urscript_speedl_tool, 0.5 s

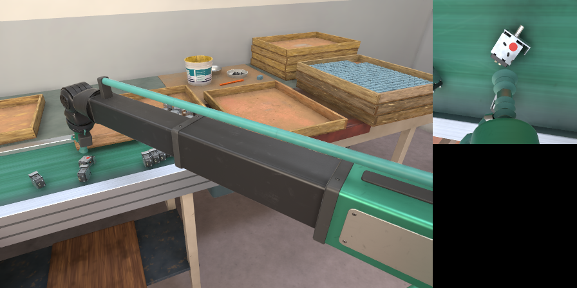R -406 428 690, -28 94 20, 80 11 59, 40. Camera 492, -1 51 86, 100 2 0

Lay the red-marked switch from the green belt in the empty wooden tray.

speedl(in_tool([0.016, 0.000, 0.028, -0.08, -0.24, 0.00]), a=5)
rq_move(0)
